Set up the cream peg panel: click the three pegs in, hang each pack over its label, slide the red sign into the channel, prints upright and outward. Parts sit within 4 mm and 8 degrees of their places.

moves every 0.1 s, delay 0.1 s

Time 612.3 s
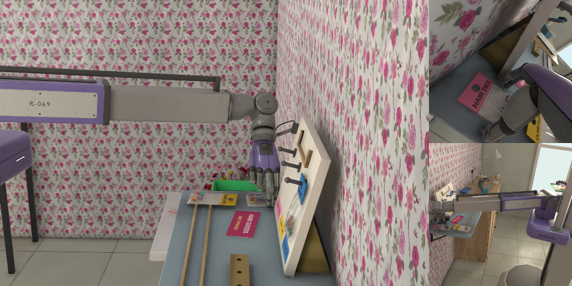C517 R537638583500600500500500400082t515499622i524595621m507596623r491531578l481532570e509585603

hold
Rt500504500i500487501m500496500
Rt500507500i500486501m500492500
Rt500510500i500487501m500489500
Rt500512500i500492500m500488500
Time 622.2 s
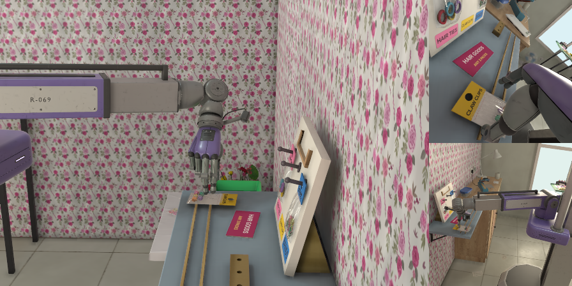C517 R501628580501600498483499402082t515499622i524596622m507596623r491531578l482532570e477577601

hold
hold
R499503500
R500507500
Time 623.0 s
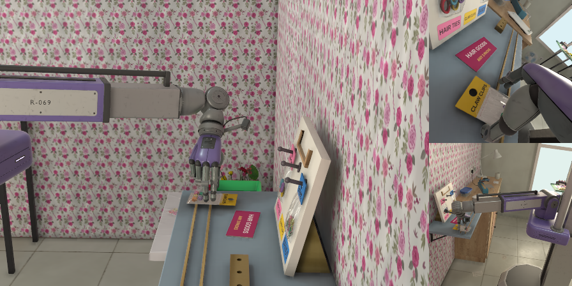C517 R501634581500600498483498402082t515499622i524596622m507596623r491531578l482532570e478581602

R499508499
R499504499
hold
hold
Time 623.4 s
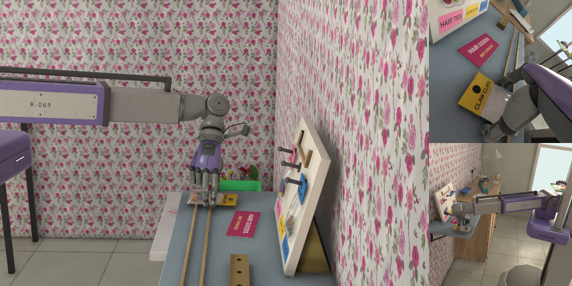C517 R501638580500600498483498402082t515499622i524596622m507596623r491531578l482532570e478585602

Rt500502500i499498500m499498500
Rt500505500i499495501m499494500
Rt500508500i500492501m500491500
Rt500508500i500490501m500495500
Rt500503500m500495500
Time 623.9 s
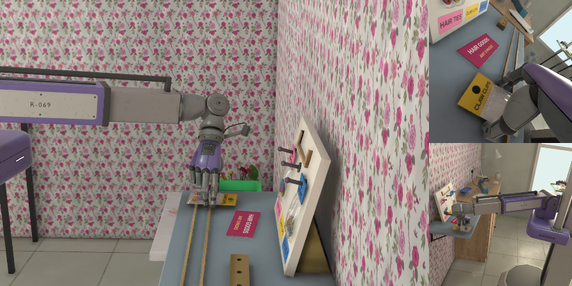C517 R501637580500600498483498402072t515505622i524593622m506590623r491531578l482532570e478585602

Rt499502500m500496500
hold
Rt499502500
Ri500496500m500499500
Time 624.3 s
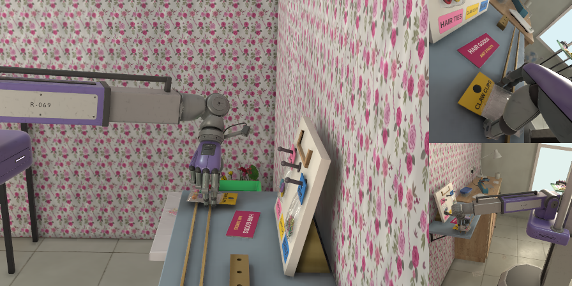C517 R501638580500600498483498402064t515507622i524586623m506586623r491531578l482532570e478585602

Rt500504500i499494501m500497500r500500499
Rt500508500i499492501m500495500r500499496l501500497
Ri499494500l501499496
Rm500497500r500499496
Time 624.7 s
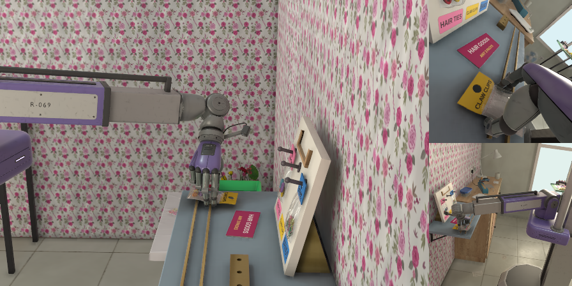C517 R501638580500600498483498402055t516511622i524580623m506583623r491531577l482532568e478585602

Rt499502500i500497500r500499496l501499496
Ri500497500m500497500r500499496
Rr500499496
Ri500496500m500497500r500500498l500501501
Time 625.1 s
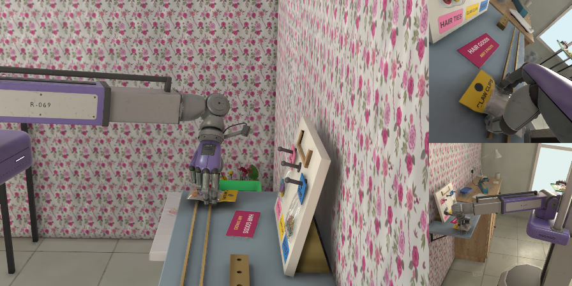C517 R501638580500600498483498402050t516513622i524577623m506580623r492529572l483531563e478585602

Rr500501500l500501503
R499496500r500501502
R500492499t498502500i500497500m500498500l500501504
R501485494500499496500r500500502
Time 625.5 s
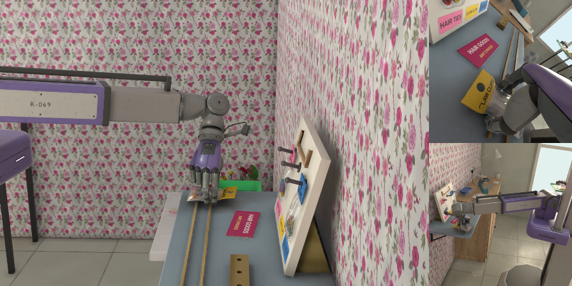C517 R501637581500600498483498402048t515513622i524575623m506578623r492530573l483531565e478585602

R502480489499499492500
R503477483499499487500t501502500l500500502
R506478477498499484500l500500502
R507481473498499482500r500501500
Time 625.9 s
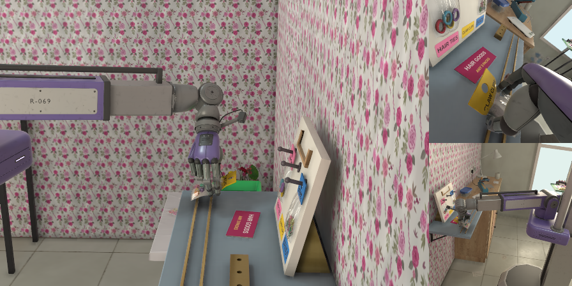C517 R503628575514599497484500401046t514514622i524574623m506577623r492530575l482532567e474579598

R508483471498499482500
R509484470498498482500
R510485469498498481500
R510486470499499481500
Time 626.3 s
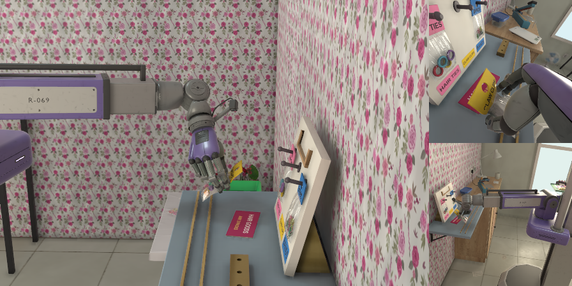C517 R508621563540592496486501401046t515514622i524574623m506577623r492531576l482532568e465575588

R510487469499499481500
R510488469498499482500
R511489469498499482500
R512489469498499481500
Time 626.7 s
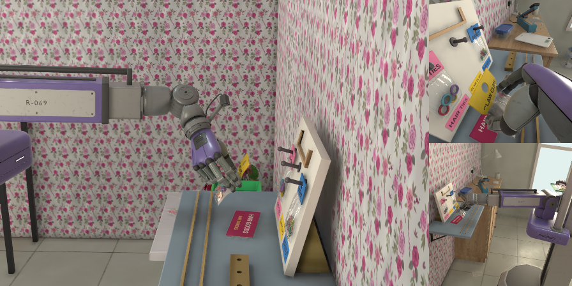C517 R514615550563578495489503401046t515514622i524574623m506577623r492531576l482532568e459576578

R512490469498499481500r499500500
R513490470498499481500
R515492470498499482500
R517494472498499482500
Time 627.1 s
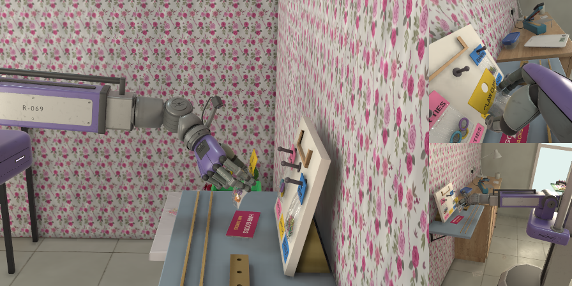C517 R521610537581558495491504400046t515514622i524574623m506577623r491531576l482532569e455580567

R517495476498499483500
R514497482499499487500
R509499488500499492500
R504500495500500496500
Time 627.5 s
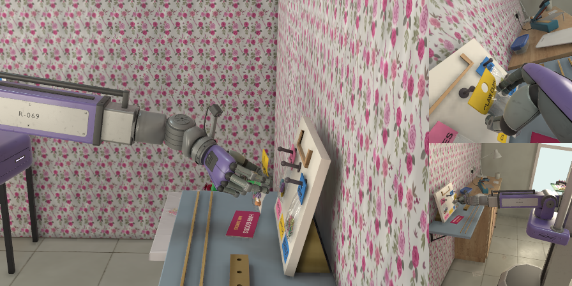C517 R528608528592540496494504400046t515514622i524574623m506577623r491531576l482532569e457586559

R501499498
hold
hold
R500499499500500502500
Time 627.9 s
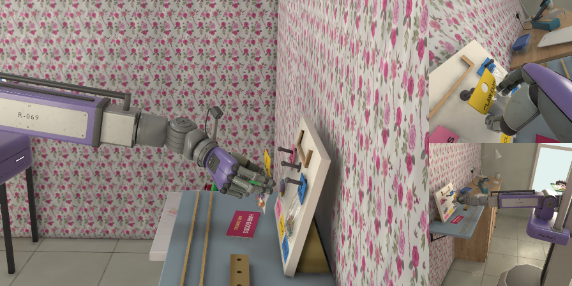C517 R529608528593538496494504400046t515514622i524574623m506577623r491531576l482532569e458587558

R501499499501500505500
R502498498502501509500
R503498498502501513500
R504497499502501515500
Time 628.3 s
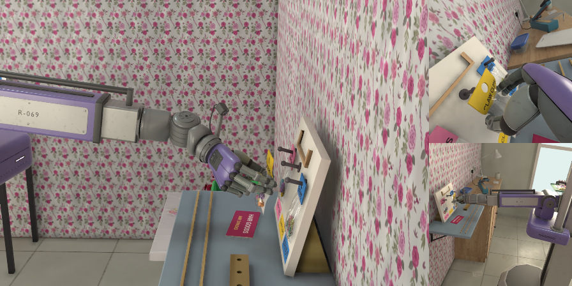C517 R530608527588547496493505400046t515514622i524574623m506577623r491531576l482532569e460584558

R505498499503500516500
R506498499503500513500
R507499498502500510500
R508500499
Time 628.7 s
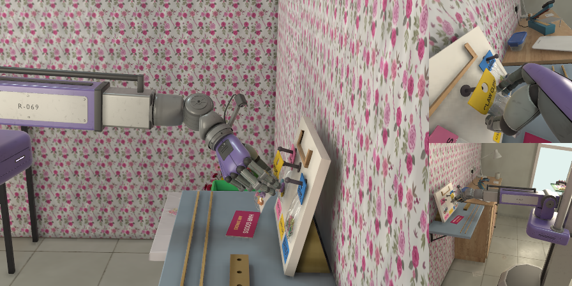C517 R532608527577564497491506401046t515514622i524574623m506577623r491531576l482532569e467576557

R508501499500500502500
R508502499
R508502499
R508502499
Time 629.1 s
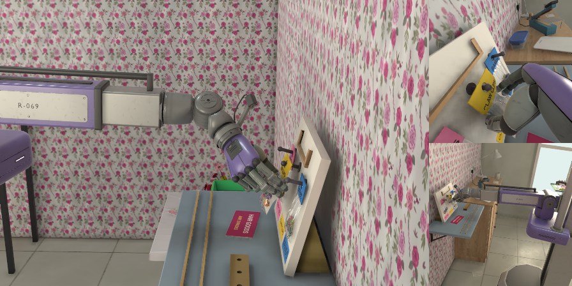C517 R536609527574567497491506401046t515514622i524574623m506577623r491531576l482532569e473575557

R507503500
R505502500
R503501500
hold
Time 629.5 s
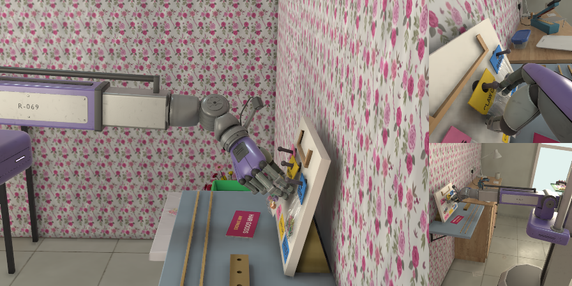C517 R539610527574567497491506401046t515514622i524574623m506577623r491531576l482532569e476577557

hold
Rt500501500
Rt499500500i500499500
Rt500499500i500501500m500501500
hold
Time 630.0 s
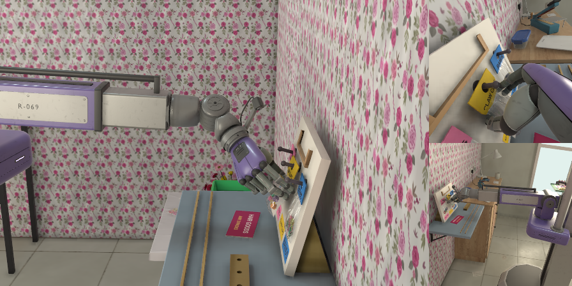C517 R539610527575567497491506401047t514514623i524574623m506577623r491531576l482532569e476577557

Rt500499500i500502500m500502500
Rt500498500i500502500m500502500
Rt501495500i500506500m500505500
Rt501492499i500513499m500508500r500500501l500500501
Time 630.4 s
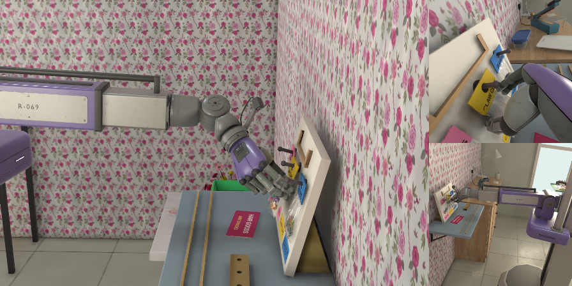C517 R539611527575567497491506401051t514511623i524576623m506579623r491531576l482532569e477577557

Rt501489498i500518498m500510500l500501502
Rt500487498i500518497m500511500r500500501
R499499499t500491500i500511498m500510500
Rt500497501i500503500m500507500
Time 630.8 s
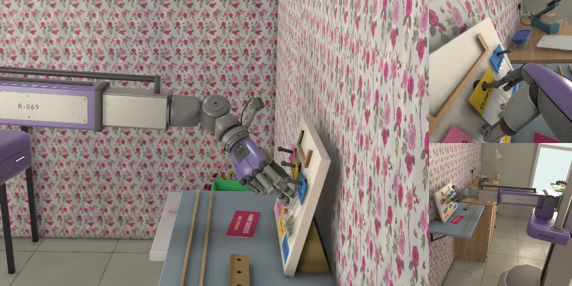C517 R539611527575567497491506401081t515498621i524596621m506591623r491531578l481532570e477577557

Rt500502501
Ri500498501
Rt500502500
hold
R496498499
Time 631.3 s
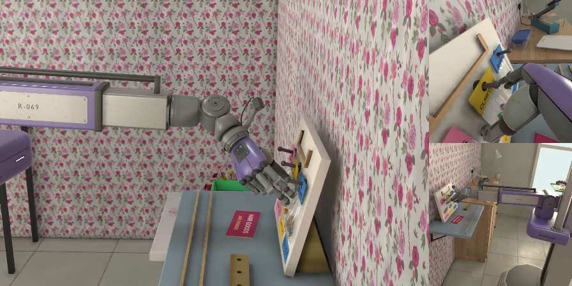C517 R539611527575567497491506401082t515498622i524596621m506596623r491531578l481532570e477577557

R491497500
R484495500
R478494501
R477494501
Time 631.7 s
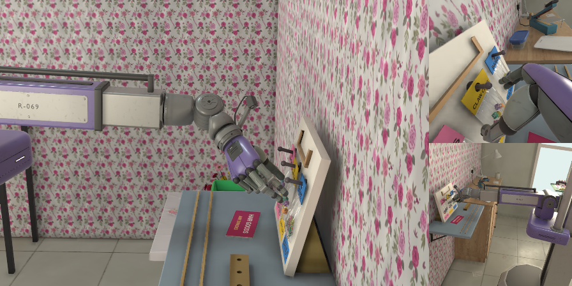C517 R534609527575567497491506401082t515499622i524596621m506596623r491531578l481532570e473576557

R482495500
R488496500
hold
hold
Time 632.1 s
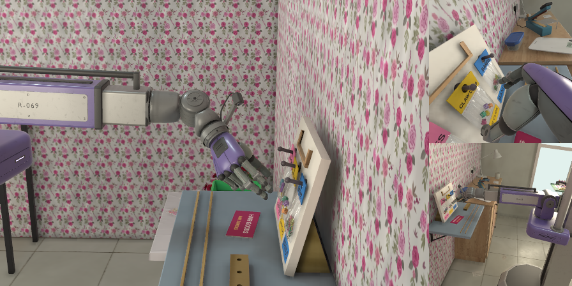C517 R528608528575567498491506401082t515499622i524596621m506596623r491531578l481532570e466575557

hold
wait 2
Rt500499500i499501500m500495500
Rt500497500i497504499m499480498
Rt500494500i494506498m499454482
